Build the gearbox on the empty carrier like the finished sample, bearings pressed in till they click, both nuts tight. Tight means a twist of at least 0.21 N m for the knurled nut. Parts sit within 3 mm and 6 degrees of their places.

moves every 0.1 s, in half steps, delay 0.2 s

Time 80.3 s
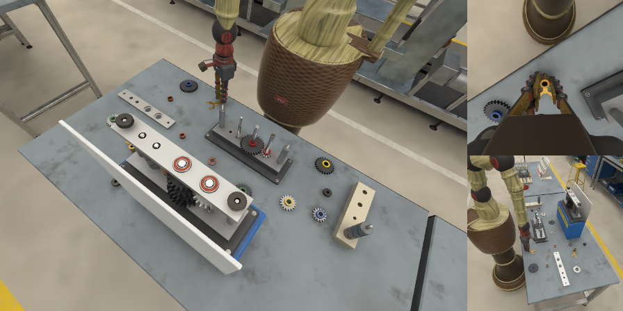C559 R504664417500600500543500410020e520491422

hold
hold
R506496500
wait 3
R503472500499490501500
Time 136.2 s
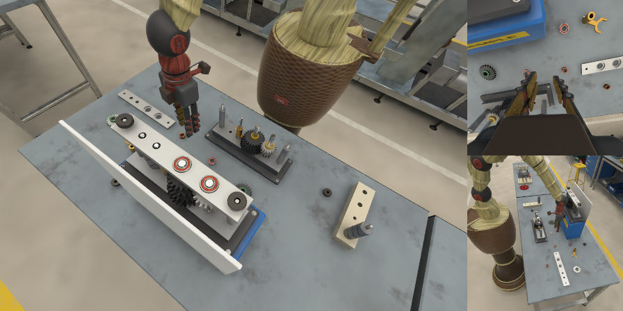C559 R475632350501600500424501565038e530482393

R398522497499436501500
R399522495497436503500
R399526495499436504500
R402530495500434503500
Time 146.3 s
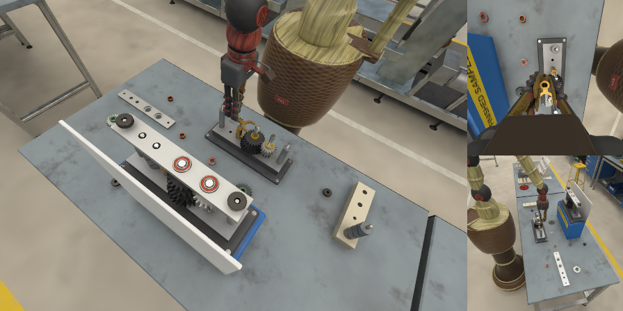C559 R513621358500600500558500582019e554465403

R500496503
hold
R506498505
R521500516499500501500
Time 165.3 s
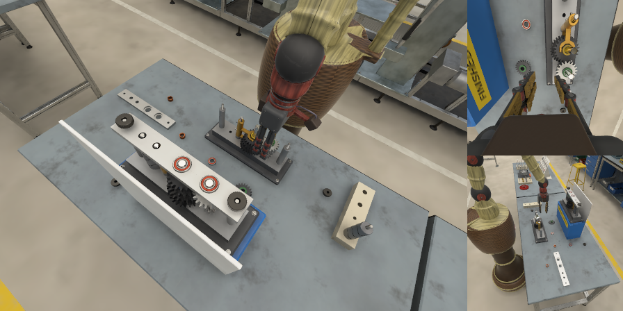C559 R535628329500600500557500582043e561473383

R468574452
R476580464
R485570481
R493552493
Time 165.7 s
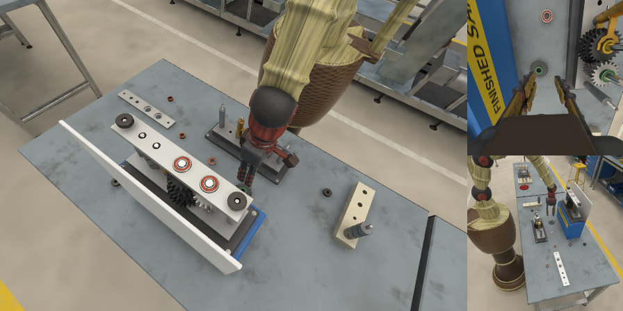C559 R526642315500600501557499582043e553487369

R499524501
R502506504
hold
R500496503500500500500
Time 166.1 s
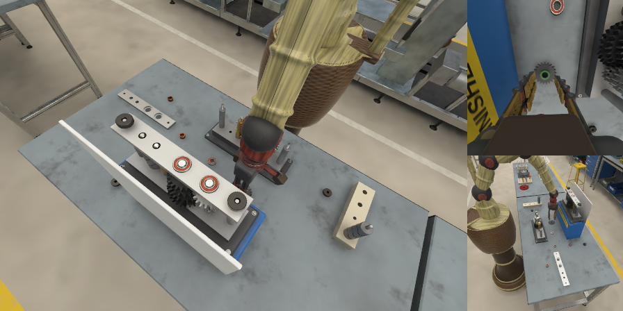C559 R524654312500600500557500582043e550496363

hold
hold
hold
hold
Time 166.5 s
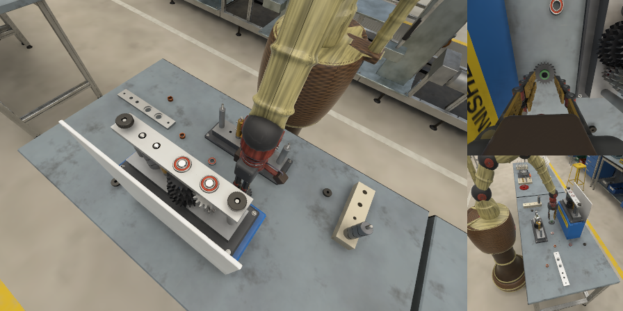C559 R524654312500600500558500582043e550496363

R499520504
R497542503
R500548503
R499532501
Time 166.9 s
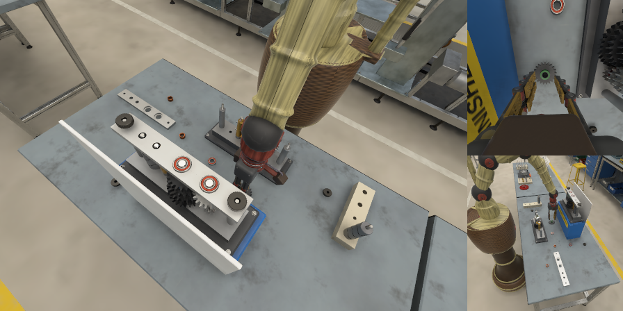C559 R524655311500600500557500582043e549497363

R500516503
hold
hold
R500496503500500500460
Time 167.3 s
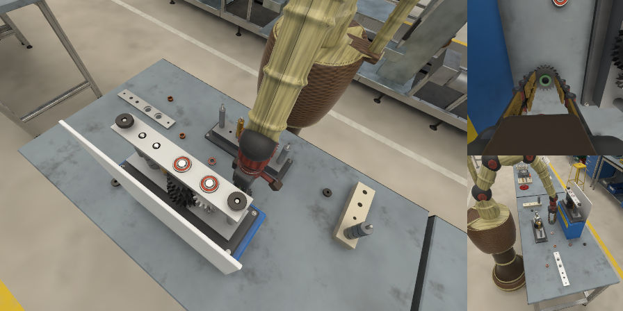C559 R524664311500600500558500582043e548504360

R500496503500500500460
R499496501500500500460
hold
hold
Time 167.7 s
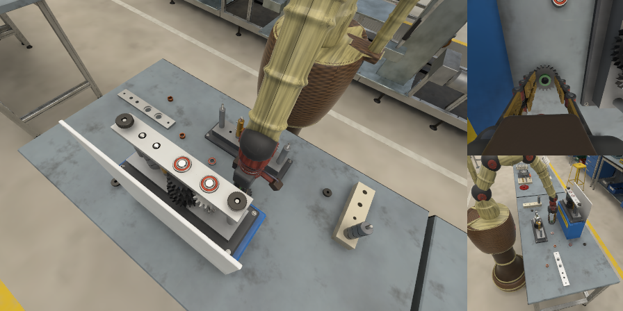C559 R524663311500600500558500582043e548504359

R502498504499500499461
hold
hold
R499498504
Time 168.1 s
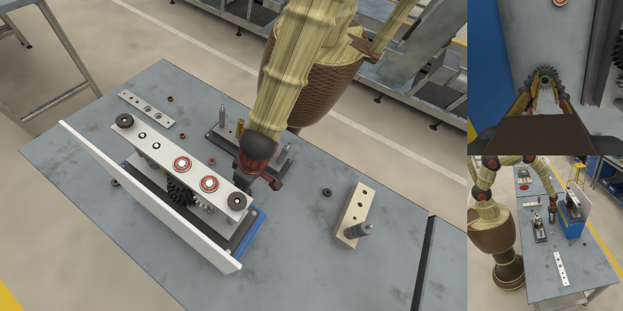C559 R524663311500600500557500582026e548504360

hold
hold
hold
R500470506
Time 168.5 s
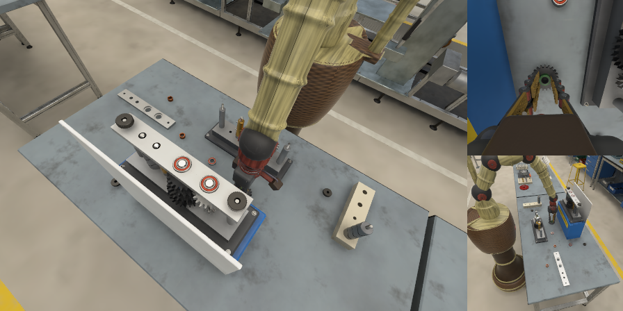C559 R524663311500600500558500582025e548504360

R499442513
R497414527499500501500
R498404550
R496404567
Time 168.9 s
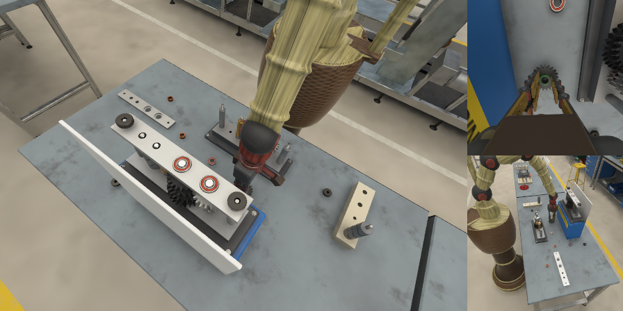C559 R524656313500600500558500582025e549499362

R497412575
R497420581
R496422582
R497426584
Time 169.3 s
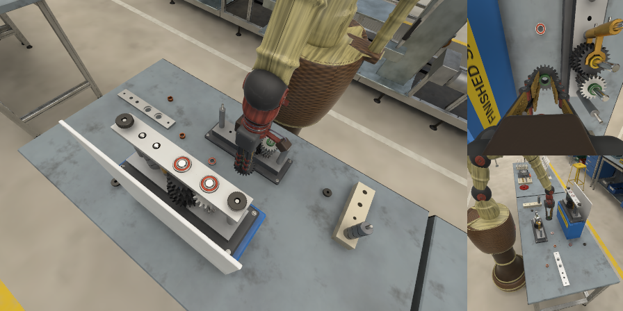C559 R524638327500600499557501582025e552483376

R497430581
R498442565
R497458545
R498478523
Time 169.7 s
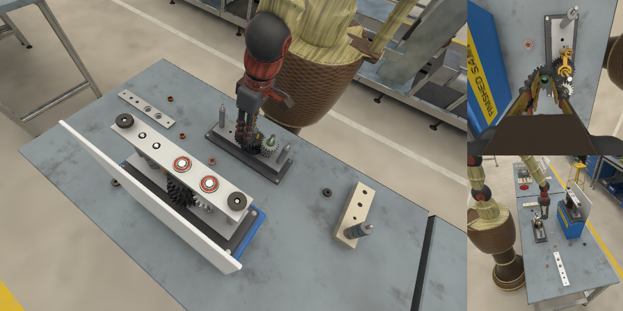C559 R523623344500600499558501582025e557470393

R499490507
hold
hold
R521498516500504500500
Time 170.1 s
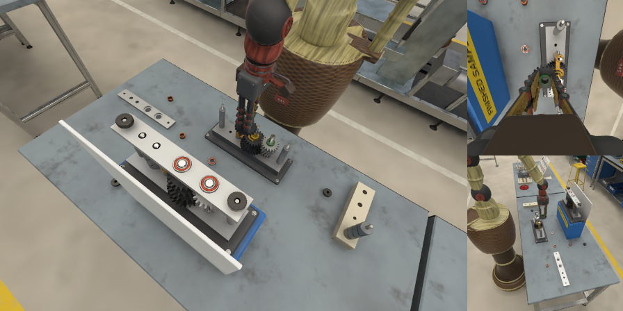C559 R523620348500600500557500582025e559466398

R540502528500510500500
R550504531500512500500
R545504527500510500500
R529508518
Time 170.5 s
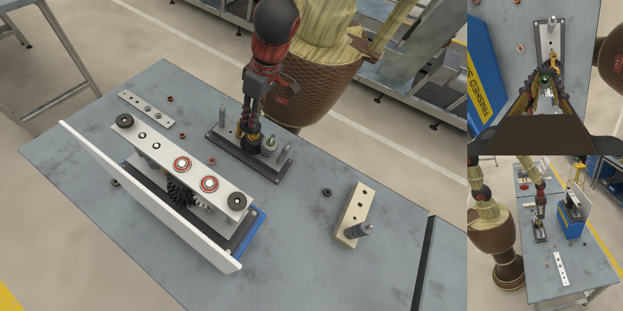C559 R528621351500600500561500579025e561465400

R510514509
R500514503500502497500
R497510503
R499508504
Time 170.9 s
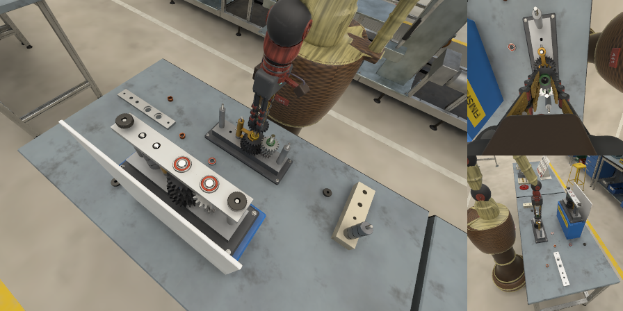C559 R533624354500600500564500577025e563465400

R502506504499500501500
R502502504
hold
hold
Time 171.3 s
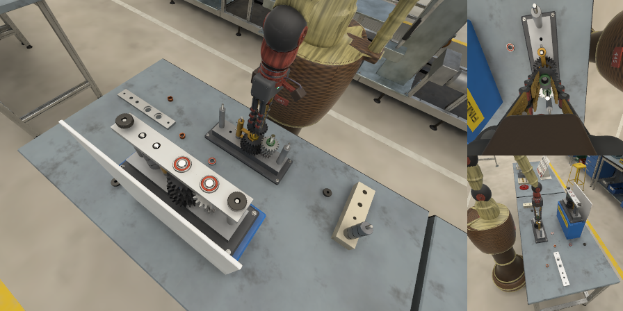C559 R533626354500600500564500576025e562466398

hold
hold
hold
R499496504
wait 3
R499518501
R497538500
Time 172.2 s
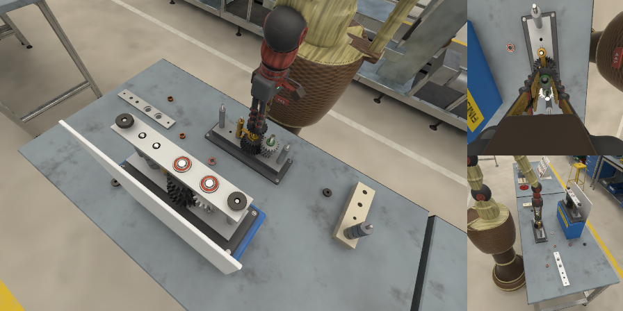C559 R533626354500600500564500576025e562467398

R499540501
R497526500
R499518504
R499514504
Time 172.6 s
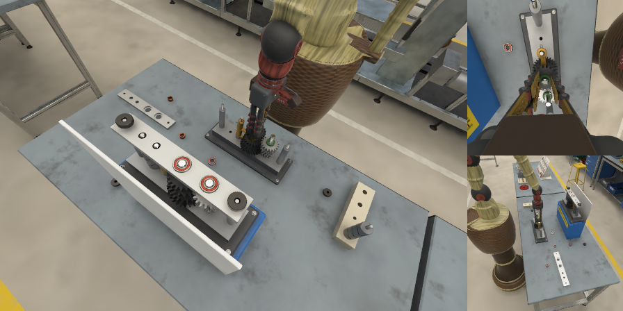C559 R533633353500600500564499576025e558471394

hold
R499500501
hold
hold
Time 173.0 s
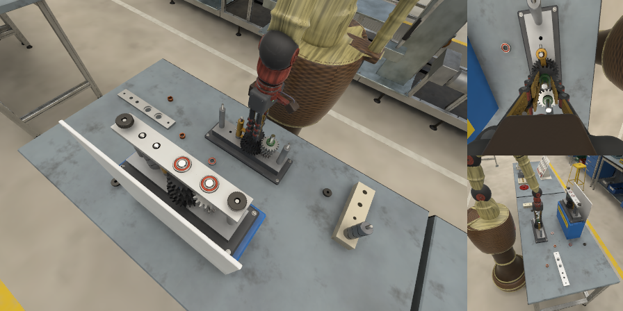C559 R533637354500600500564500576025e557473391

R500496503499500501514
R500496503499500501512
hold
hold
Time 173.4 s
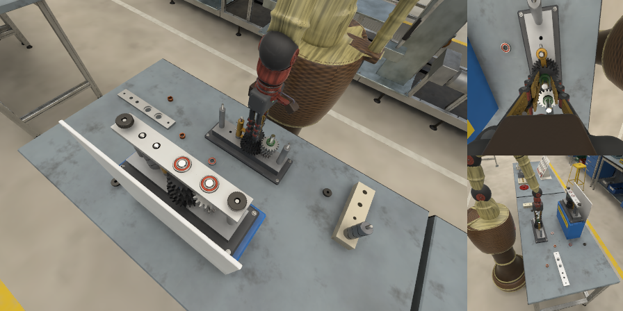C559 R533637354500600500564500576025e557473391

hold
R499498504
hold
hold
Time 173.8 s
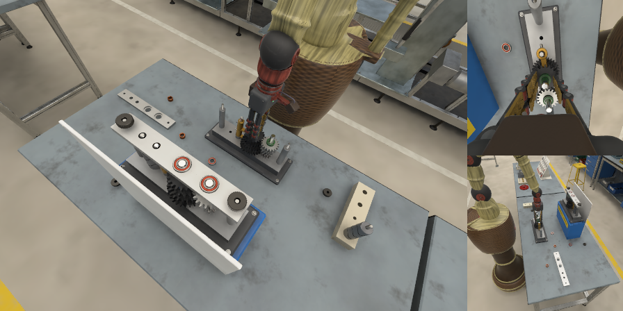C559 R533637353500600500564500576038e557473391

hold
R500470503
R497442503
R478426507500498500500
R454432515
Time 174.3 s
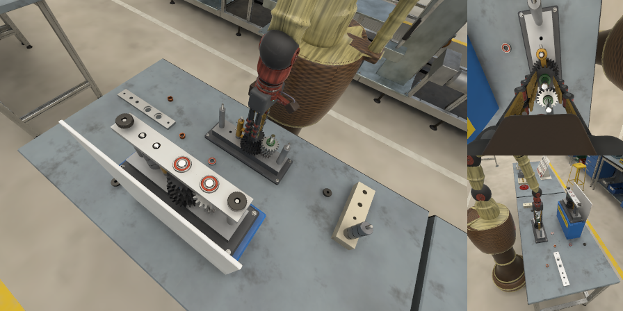C559 R533635353500600500564500576037e558472393

R422462518501498499500
R402498522501496499500
R391520523
R391528525501498501500
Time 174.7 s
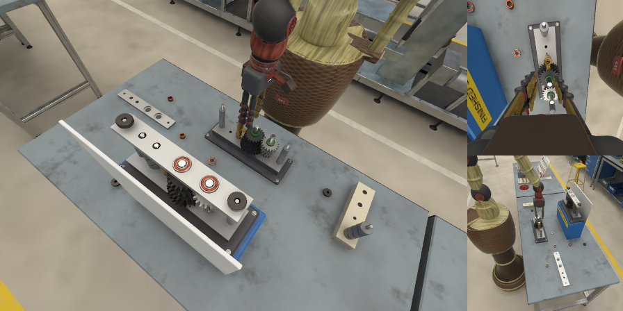C559 R524623356500600499563501577038e558466401

R395530527500496503500
R398530529
R398532526500498503500
R399536525501498501500
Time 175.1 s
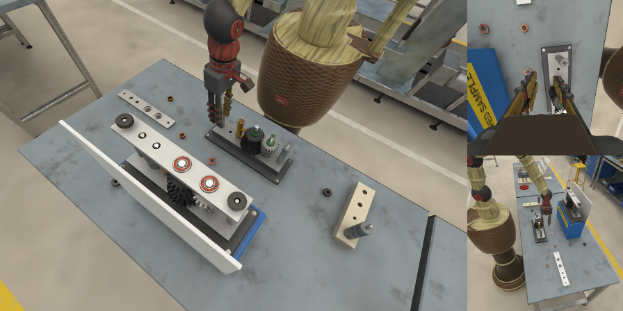C559 R501628360501600500561500579038e544472399

R401546523501496501500
R408558522500496503500
R426572519500496503500
R443578516500496503500
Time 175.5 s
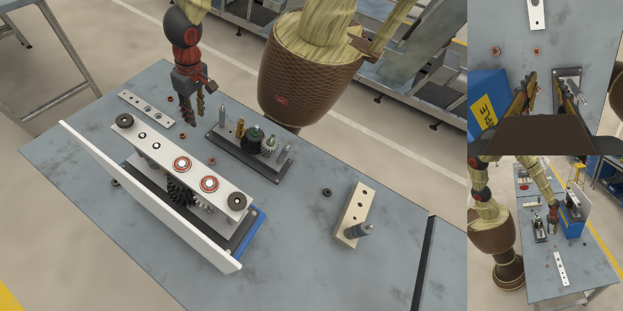C559 R479636364501600500560499580038e529482398

R467568510
R488550505
R500526503
R504508501
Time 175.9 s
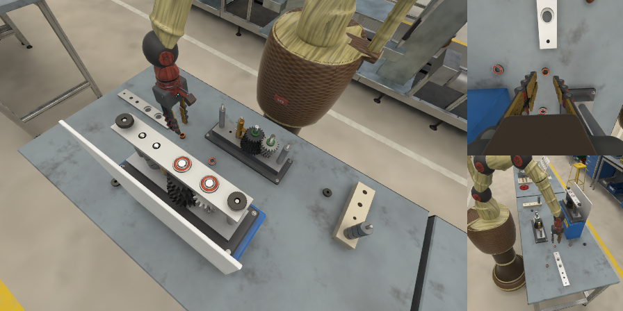C559 R466652367502600500558499581038e516495397

hold
hold
hold
hold
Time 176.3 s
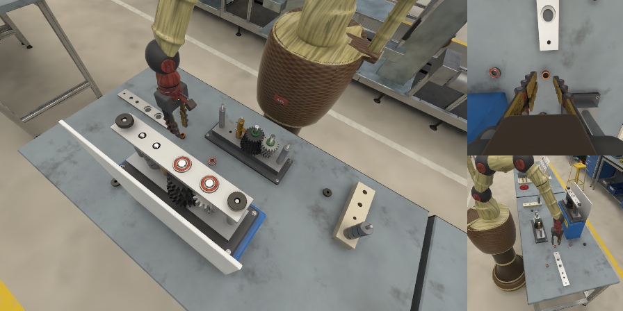C559 R466656367500600500558500581038e515498396

hold
R504496498
hold
hold
hold
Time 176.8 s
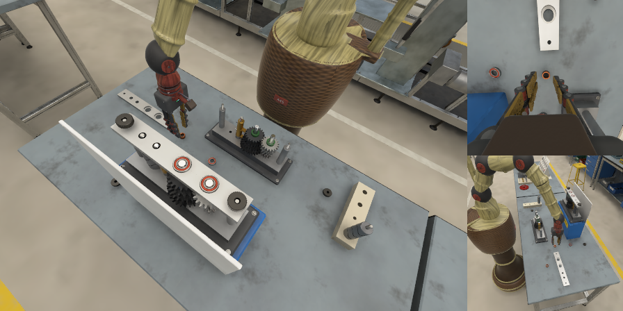C559 R466656367500600500558500581038e515498396

R504514501
R504530504
R504538504
R501532501
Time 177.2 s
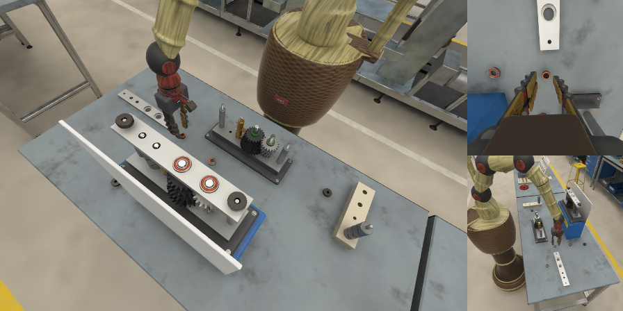C559 R466658367500600500558500581038e514499395

R504526501
R504518501
R504508501
hold
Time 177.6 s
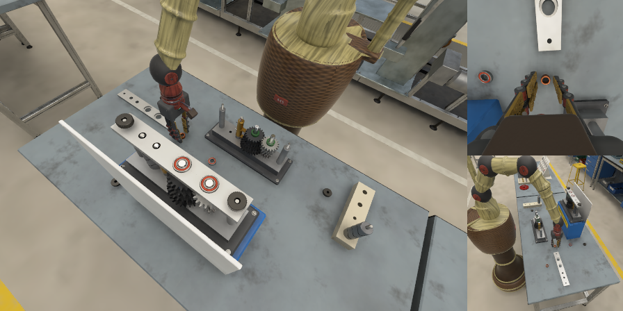C559 R466665367501600500558500581038e511504394

hold
R504496501499500501462
hold
R501498501
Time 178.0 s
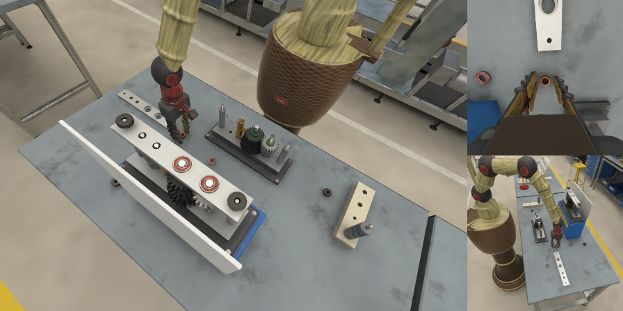C559 R466666367500600500558500581038e511505394

hold
hold
hold
hold
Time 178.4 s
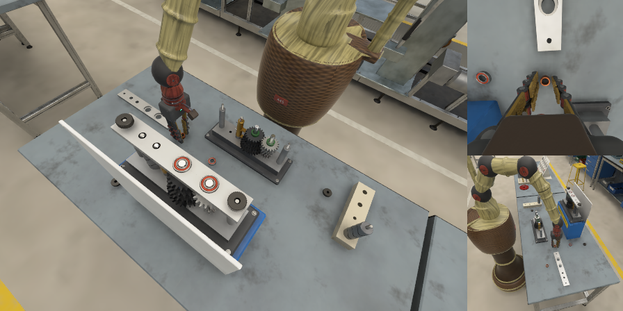C559 R466666368500600500558500581027e511505394

hold
hold
hold
hold
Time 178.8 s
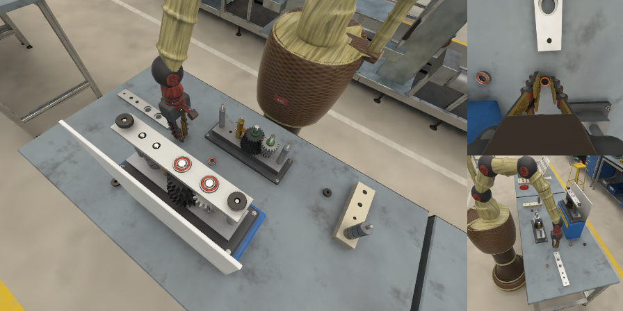C559 R466666368500600500558500581021e511505394

hold
R506470500
R514442496
R535424488
R560422479
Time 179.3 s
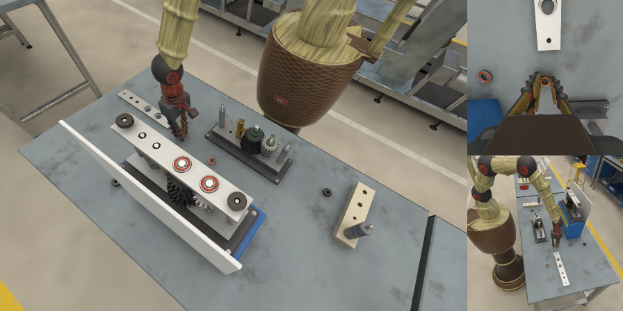C559 R467663367500600499558501581020e512504394

R578428471
R587438466
R592448464
R590450463
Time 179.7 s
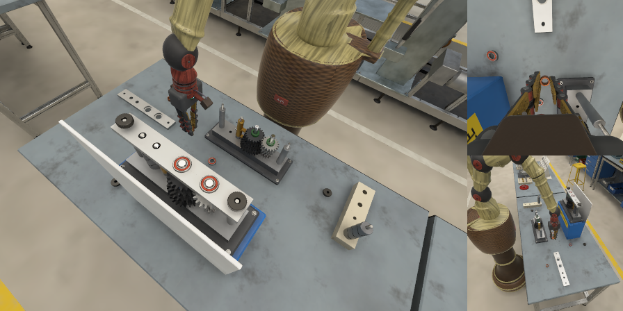C559 R480648363499600500558501581020e523490395

R593452463
R594454464
R594454464
R594454464
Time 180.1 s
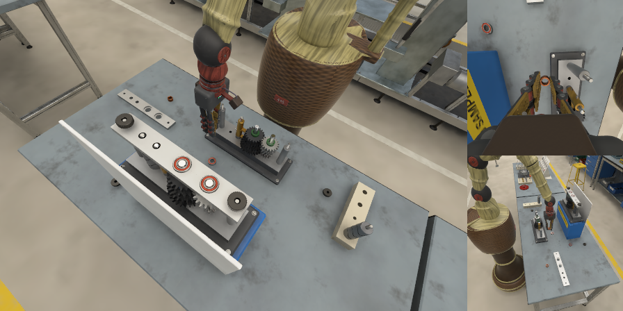C559 R499638355499600500558501581020e537480393

R594454464
R594456464
R593460463
R587466466
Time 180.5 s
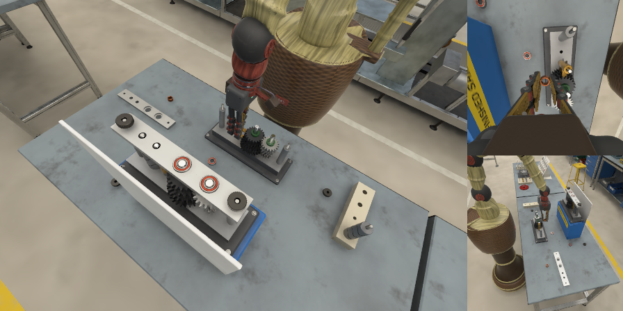C559 R519629347499600500558501581020e552472393

R569480474
R547494483
R524500492500500497500
hold
